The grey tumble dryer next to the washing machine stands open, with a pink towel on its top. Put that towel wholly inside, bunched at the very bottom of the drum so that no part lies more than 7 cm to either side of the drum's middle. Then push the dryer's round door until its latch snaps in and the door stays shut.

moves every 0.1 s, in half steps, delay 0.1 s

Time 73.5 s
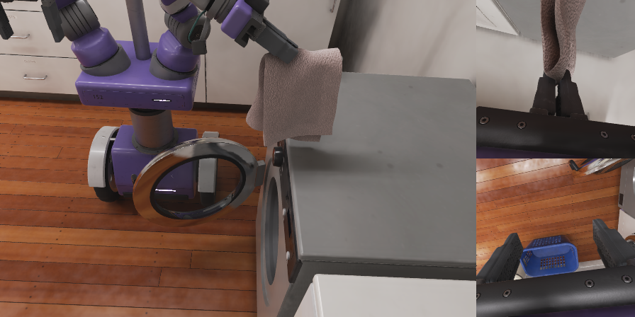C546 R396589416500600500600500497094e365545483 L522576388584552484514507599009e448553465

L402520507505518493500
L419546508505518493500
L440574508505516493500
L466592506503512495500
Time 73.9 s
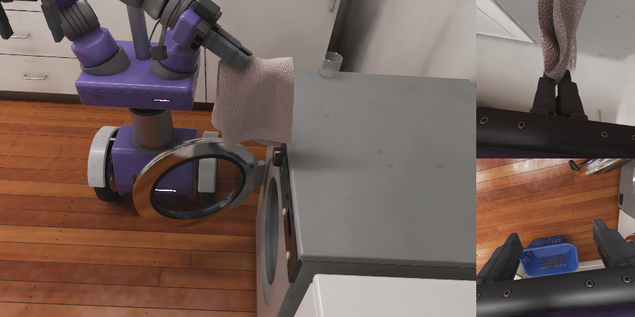C546 R396589416500600500600500497094e365545483 L503584389584548475527503596009e435552475

L486600505502510496500
L494606505501508499500
L497606505501508499500
L496606504503508497500
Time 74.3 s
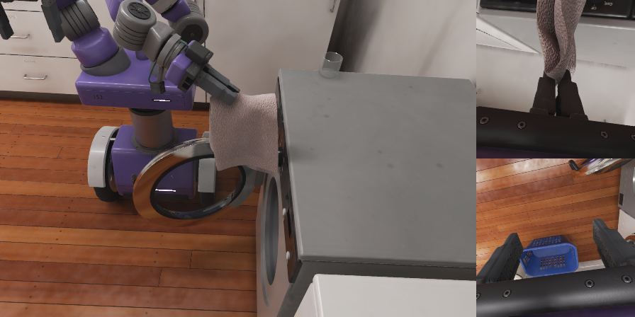C546 R396589416500600500600500497094e365545483 L500602390584546471532502595009e424557475

L497606503502506496500
L499606501
L499604499501502499500e464566460
L500604497503500497500e473570457
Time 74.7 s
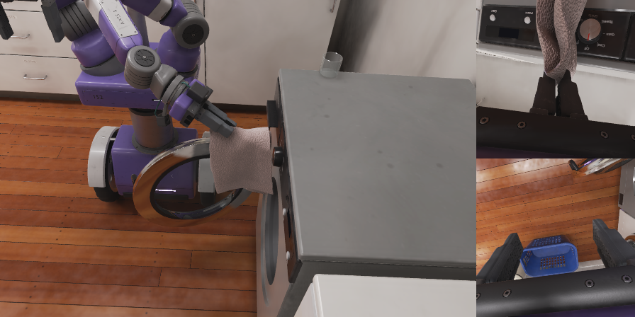C546 R396589416500600500600500497094e365545483 L500626391584544468536500593009e414570468

L500606494503496497500
L502606493503494497500
L502604490501492499500
L504604489501490499500
